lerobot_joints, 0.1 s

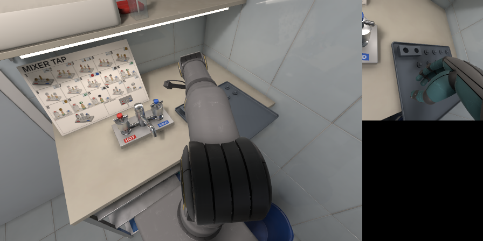R joints 45 -17 15 121 -10 56 25, 331 -171 150, -21 15 -97, 58 -77 -25, 20, tips 12 23 105, 20 55 105, 5 56 105. Torso joints 464. Base. Head -34 50. Camera 3 115 592, 53 -36 -76, -56 -83 0
{"j1.pos": 45.3, "j2.pos": -16.6, "j3.pos": 15.0, "j4.pos": 120.9, "j5.pos": -9.5, "j6.pos": 55.8, "j7.pos": 24.8, "grip.pos": 25, "thumb_x.pos": 12.4, "thumb_y.pos": 23.0, "thumb_z.pos": 104.7, "index_x.pos": 19.9, "index_y.pos": 55.5, "index_z.pos": 105.0, "middle_x.pos": 5.2, "middle_y.pos": 55.5, "middle_z.pos": 105.4, "t1.pos": 464.0, "forward.pos": 0.0, "left.pos": 0.0, "turn_left.pos": 0.0, "pan.pos": -34.4, "tilt.pos": 49.9}

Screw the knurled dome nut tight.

{"j1.pos": 44.2, "j2.pos": -16.4, "j3.pos": -2.0, "j4.pos": 123.9, "j5.pos": 2.7, "j6.pos": 50.0, "j7.pos": -6.7, "grip.pos": 25, "thumb_x.pos": 12.2, "thumb_y.pos": 23.1, "thumb_z.pos": 104.7, "index_x.pos": 19.9, "index_y.pos": 55.7, "index_z.pos": 105.1, "middle_x.pos": 5.1, "middle_y.pos": 55.7, "middle_z.pos": 105.5, "t1.pos": 464.0, "forward.pos": 0.0, "left.pos": 0.1, "turn_left.pos": 0.0, "pan.pos": -34.5, "tilt.pos": 50.0}
